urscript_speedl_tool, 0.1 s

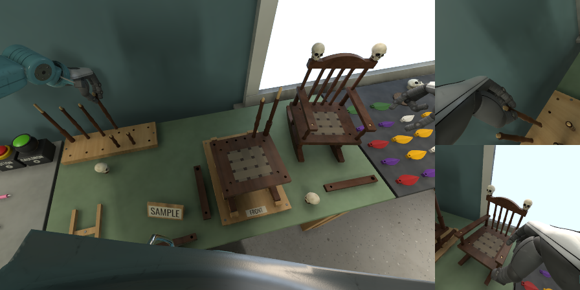R 497 412 364, -42 90 -4, -7 1 100, 39, tips 15 9 124, 15 84 125, 6 44 75. L -404 476 503, -1 100 0, -2 0 -100, 6, tips 16 -35 124, 24 -54 125, 7 -57 126. Base. Camera 1460, 0 84 55, 100 0 0

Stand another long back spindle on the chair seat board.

speedl(in_tool([0.000, 0.000, 0.000, 0.00, 0.00, 0.00]), a=5) # right
rq_move(150) # right
set_thumb([0.000, 0.000, 0.000]) # right
set_index([0.000, 0.000, 0.000]) # right
set_middle([0.000, 0.000, 0.000]) # right
speedl(in_tool([0.168, 0.019, -0.058, 0.00, 0.00, 0.00]), a=5) # left
rq_move(247) # left
set_thumb([0.000, 0.000, 0.000]) # left
set_index([0.000, 0.000, 0.000]) # left
set_middle([0.000, 0.000, 0.000]) # left
set_base([0.000, 0.000, 0.00])
